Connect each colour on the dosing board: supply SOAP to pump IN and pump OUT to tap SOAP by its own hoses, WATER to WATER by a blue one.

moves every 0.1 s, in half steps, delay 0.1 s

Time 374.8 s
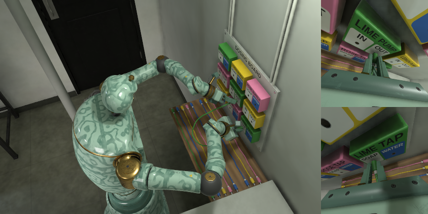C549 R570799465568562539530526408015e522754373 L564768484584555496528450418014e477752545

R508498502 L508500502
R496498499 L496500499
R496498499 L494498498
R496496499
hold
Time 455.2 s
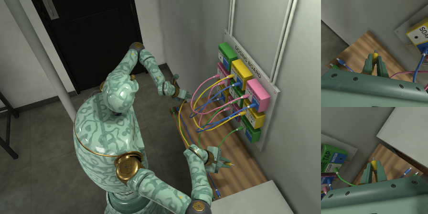C549 R550796418572567518482542411015e505743337 L512806534564571531566471430014e439748576

R536394533506464493500 L542456485506530493500
R541406552507466490500 L555466489507530492500
R543418569508466488500 L565476492507528490500e507492498
R539436586508468486500 L572484490508528488500e519496491
R537452596510472486500 L575490486508526488500
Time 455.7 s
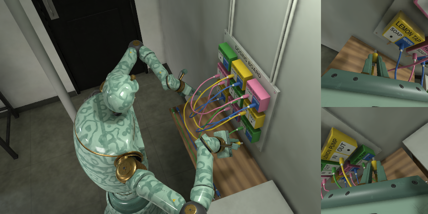C549 R559774431568561541511547412015e503738337 L526798531574565518545472415014e439745576

R533470589510478488500 L570496489507522490500
R529482573509484490500 L560500493505516491500
R521490543506490493500e517498528 L540500497502508494500
R515496521 L523500500
L508498500
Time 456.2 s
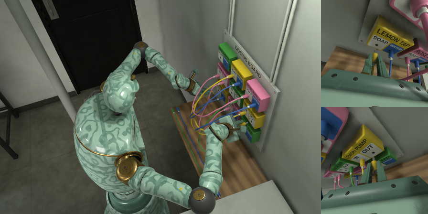C549 R567768449565552555529551419015e511736349 L541798529580559510530474408014e446746573

L502500501
R501502498 L499500502500500500500
hold
hold
R502502499499502502500 L502500501
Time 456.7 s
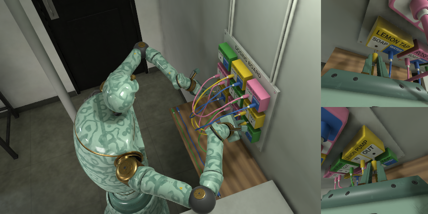C549 R568768449565552555529551419015e511736349 L542798530581559510530474408014e446746573

R507504498499502504500 L506500502499500502500
R513502500 L512498503
R517498505 L517498507
R519498508 L519498508
R519498508 L519500506
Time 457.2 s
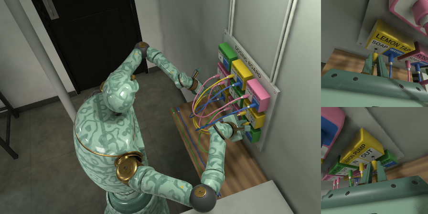C549 R571769450565553555527551418015e512736350 L545798531580559509530474408014e447746572

R512498503 L512500503
L508500502
hold
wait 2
R513500504 L513500506
R521502506 L521502508
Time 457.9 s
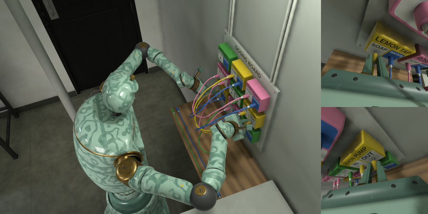C549 R572769451565553555527551418015e513736352 L547798531580559509530474408014e449746571

R526502510 L526502510
R528502510 L528502510
R528502510 L528504510
R522502509 L521504506
R508500502 L506502502
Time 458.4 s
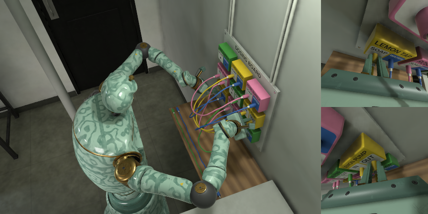C549 R575769451564554555527550418015e514736354 L549798532580560509530474408014e450746570

R499500498 L496500499
R497500497 L494500498
hold
hold
R499500498500502500510 L496498501500500500510
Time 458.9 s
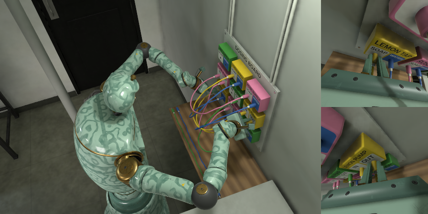C549 R575769451565553555528551418015e513736353 L549798532580559509530474408014e450746571

hold
hold
L498500499
R494494498 L494496498
R488490492 L486490498
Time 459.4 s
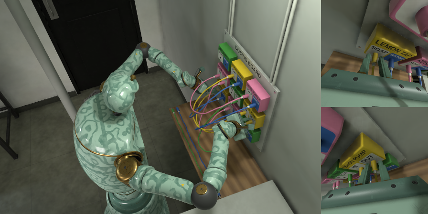C549 R574769451565553554527551418025e513736353 L548798532580559509530474408024e449746571

R478480477498502499500 L470478497500498500500
R466472459498508501500 L450466500500492500500e471478513
R460472443495516503500 L436460504500482500500
R463478427491526504500 L427466514499474502500
R469494420490532505500 L427480522499468502500
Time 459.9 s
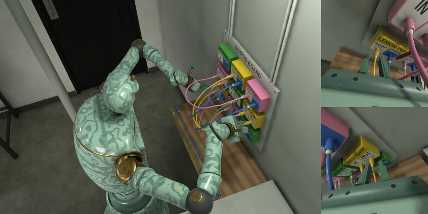C549 R567763441569555547519549415025e509733346 L536790532579559516538474411024e443743573

R472514419488536507500e475482472 L427498529501464502500
R472532419488538507500e481488480 L430516532503462505500
R469546427488536507500e488492490 L434532533504462507500
R468560432486536506500e498498499 L437546532504462507500
R463570439486538506500 L439556532504462507500
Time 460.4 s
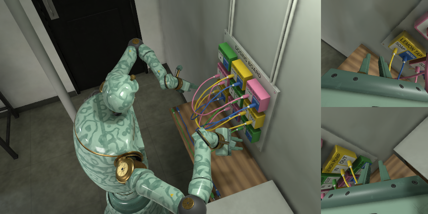C549 R558772418577562514485539409025e503730339 L516795541566561543568477430024e440742575

R461574447486538506500 L440562528504462507500
R461576455486538506500 L442564527505462506500
R460582459486538506500 L445566524505462506500
R459582463486536506500 L448568522504464507500e542520479
R458582467486536506500 L449570518504464507500
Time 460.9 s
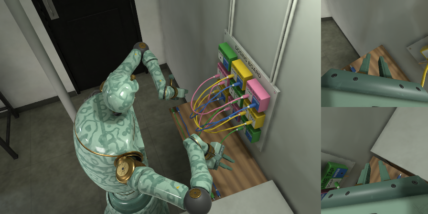C549 R548793406573566481454527415025e509731348 L501812548544562564588483456024e448748572

R458584471486538506500 L448570514504464507500
R459586476486538506500e542524583 L451568511506464508500
R461588478486536506500e539540582 L454568507506462508500
R463588483486536506500e535558575 L458564500504462507500
R466586488488536507500e527560570 L464558496504464507500
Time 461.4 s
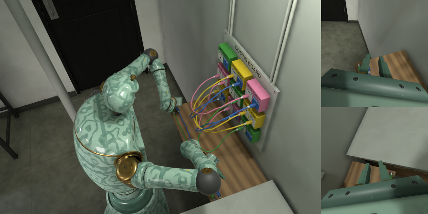C549 R538813400561565454430516431025e518735365 L490829551519561577598489484024e458754566

R467588492489536509500e520558566 L469554493504464509500
R473582499489534509500e513558562 L478544491502464509500
R476580503490534507500 L481536486499464510500
R479574506491534508500e502570542 L489526482497466510500
R485560508493528508500e499566527 L495516482498470508500
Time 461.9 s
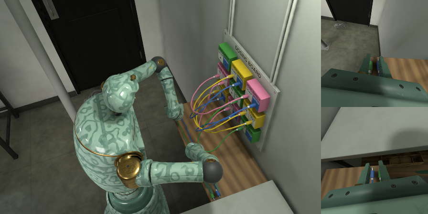C549 R531838400534561429409504459025e523756386 L483842548485560579598498521024e469762555

R490542505496518507500e497546518 L496510486498480506500
R494522505497510503500e497524512 L496506491499488502500
R497506503
hold
R498500499
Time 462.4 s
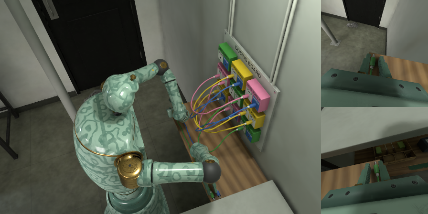C549 R529844401526560424405500468025e522762389 L483844546475560576595500531024e471763552

hold
R498502499 L499500502
R500508500 L499506502
R500514500 L500514500
R500520500 L500522500499500502500
